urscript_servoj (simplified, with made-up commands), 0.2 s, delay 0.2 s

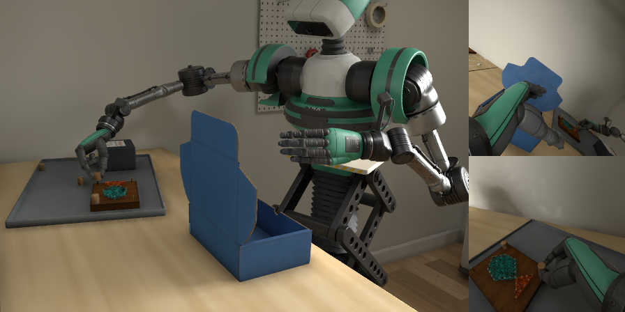R joints 56 81 -59 89 100 -32 28, 575 -411 55, 18 54 -82, 95 -32 0, 3, tips 16 33 124, 16 58 126, 6 45 63, -10 43 56, -22 41 51. L joints -13 22 15 143 80 -43 34, 406 124 211, 20 -97 -15, -96 -16 -22, 96, tips 15 12 123, 21 -106 124, 4 -106 125, -13 -107 122, -28 -104 102. Torso joints 231. Base. Camera 1221 654 430, -73 -63 -26, -66 75 1
right: servoj([0.9723, 1.4102, -1.0276, 1.5560, 1.7471, -0.5524, 0.4839])
right: rq_move(246)
right: set_thumb([0.016, 0.033, 0.124])
right: set_index([0.016, 0.058, 0.126])
right: set_middle([0.006, 0.045, 0.063])
right: set_ring([-0.010, 0.043, 0.056])
right: set_little([-0.022, 0.041, 0.051])
left: servoj([-0.2208, 0.3917, 0.2552, 2.4925, 1.4034, -0.7566, 0.6014])
left: rq_move(0)
left: set_thumb([0.015, 0.012, 0.123])
left: set_index([0.021, -0.106, 0.124])
left: set_middle([0.004, -0.106, 0.125])
left: set_ring([-0.013, -0.107, 0.122])
left: set_little([-0.028, -0.104, 0.102])
set_torso([0.231])
set_base([0.000, 0.000, 0.0000])

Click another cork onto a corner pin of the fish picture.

right: servoj([0.9787, 1.4228, -1.0218, 1.5753, 1.7370, -0.5656, 0.5040])
right: rq_move(255)
right: set_thumb([0.017, 0.043, 0.121])
right: set_index([0.017, 0.049, 0.123])
right: set_middle([0.006, 0.045, 0.062])
right: set_little([-0.021, 0.041, 0.051])
set_base([0.000, 0.000, 0.0001])
